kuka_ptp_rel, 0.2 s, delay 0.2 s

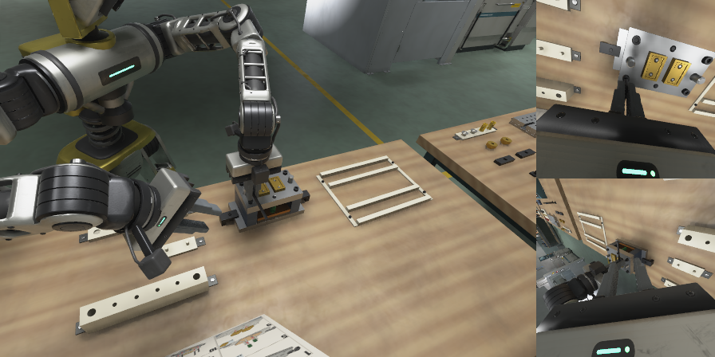R joints 93 66 -81 99 -63 63 -125, 499 -212 237, 30 64 -71, -29 -64 -71, 28. L joints 110 -4 -119 63 123 -76 18, 496 -39 134, -1 1 -100, 63 77 0, 5. Torso joints 413. Base. Camera 696 -438 627, -27 66 -70, 89 45 8

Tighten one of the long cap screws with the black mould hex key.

R: PTP_REL {A1 -0.01, A2 -0.05, A3 -0.01, A4 -0.09, A5 0.01, A6 0.02, A7 -0.04}
L: PTP_REL {A1 -0.78, A2 0.28, A3 1.14, A4 0.00, A5 -1.51, A6 -0.52, A7 -6.68}
L: GRIP(0.0)
